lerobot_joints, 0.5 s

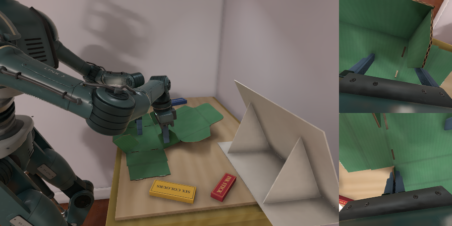R joints 63 22 -80 84 -120 85 -118, 496 -76 837, 10 -1 -99, 1 100 -1, 3. L joints 41 29 -61 100 49 -96 55, 418 120 807, 1 0 -100, 3 100 0, 110. Torso joints 422. Base. Camera 321 -760 1237, 24 89 -39, 96 -27 0
{"right_j1.pos": 63.4, "right_j2.pos": 21.9, "right_j3.pos": -80.3, "right_j4.pos": 84.4, "right_j5.pos": -119.8, "right_j6.pos": 84.6, "right_j7.pos": -117.9, "right_grip.pos": 3, "left_j1.pos": 41.1, "left_j2.pos": 29.0, "left_j3.pos": -60.6, "left_j4.pos": 99.5, "left_j5.pos": 49.1, "left_j6.pos": -96.4, "left_j7.pos": 55.2, "left_grip.pos": 100, "t1.pos": 422.1, "forward.pos": 0.0, "left.pos": 0.0, "turn_left.pos": 0.0}

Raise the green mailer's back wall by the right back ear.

{"right_j1.pos": 58.0, "right_j2.pos": 28.1, "right_j3.pos": -88.4, "right_j4.pos": 103.4, "right_j5.pos": -145.2, "right_j6.pos": 78.9, "right_j7.pos": -99.9, "right_grip.pos": 5, "left_j1.pos": 40.8, "left_j2.pos": 29.0, "left_j3.pos": -60.3, "left_j4.pos": 98.9, "left_j5.pos": 48.8, "left_j6.pos": -95.9, "left_j7.pos": 56.4, "left_grip.pos": 100, "t1.pos": 420.9, "forward.pos": -0.1, "left.pos": 0.2, "turn_left.pos": 0.0}
